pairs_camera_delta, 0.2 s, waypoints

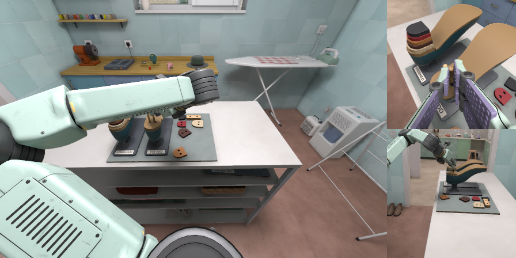R -143 -64 502, -67 12 73, 57 -54 62, 6. Camera 1342, 0 -75 -66

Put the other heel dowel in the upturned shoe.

position x=+1 y=+4 z=+4 grip=-6
